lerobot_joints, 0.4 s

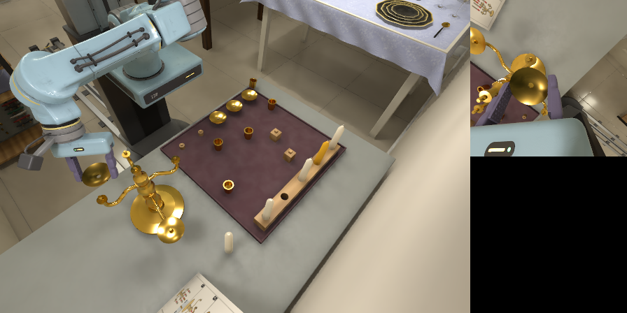R joints -1 65 -89 92 -69 -86 -31, 524 -411 217, 34 -28 -90, -63 -78 1, 60. Torso joints 480. Camera 942 -390 684, -39 42 -82, 72 70 2
{"j1.pos": -0.9, "j2.pos": 64.7, "j3.pos": -89.0, "j4.pos": 92.2, "j5.pos": -69.3, "j6.pos": -86.0, "j7.pos": -30.7, "grip.pos": 83, "t1.pos": 479.7}

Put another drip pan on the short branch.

{"j1.pos": 2.2, "j2.pos": 65.7, "j3.pos": -86.9, "j4.pos": 85.6, "j5.pos": -69.9, "j6.pos": -85.4, "j7.pos": -26.9, "grip.pos": 70, "t1.pos": 479.7}
